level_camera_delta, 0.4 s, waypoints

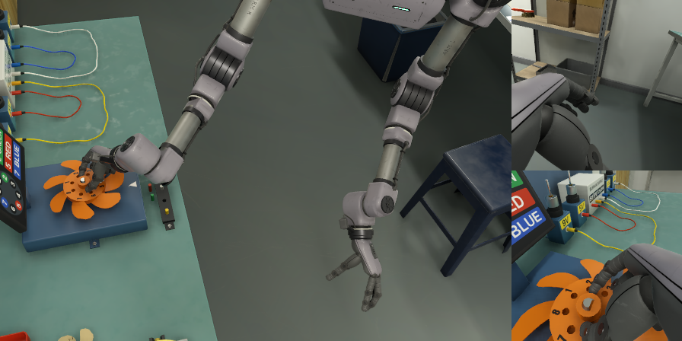R -333 1079 792, -50 81 -29, -36 11 93, 21, tips 13 22 124, 23 72 125, 5 45 63, -12 43 55, -28 40 51. L 340 1227 590, -47 71 -53, -72 4 69, 96, tips 15 12 123, 26 -105 124, 5 -106 125, -16 -106 122, -40 -102 103. Base. Camera 1978, 7 78 62, 100 -8 0

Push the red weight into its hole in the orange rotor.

R550477527499490499492t502504500i499493500m500499512r501497511l501497509 L500500500 B500500500
